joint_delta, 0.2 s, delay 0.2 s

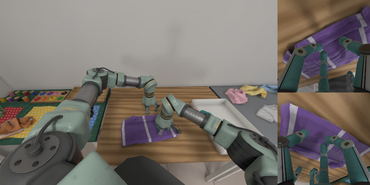R joints 74 -9 -91 74 -137 100 96, 451 159 865, 1 7 -100, -72 69 4, 31, tips 0 -46 147, 10 6 147, -10 6 147. L joints 82 47 -100 88 -117 85 -26, 532 294 865, 1 -7 -100, 72 -69 5, 31, tips 0 47 147, 10 -6 147, -10 -6 146. Torso joints 398. Base. Head 37 39. Camera 95 55 1444, 61 47 -63, 61 -80 0

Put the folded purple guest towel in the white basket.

R495500497500498496498501t500500500i500500500m500499501 L494492499490497495501501t500500499i500500499m500500500 B500500500 E500500
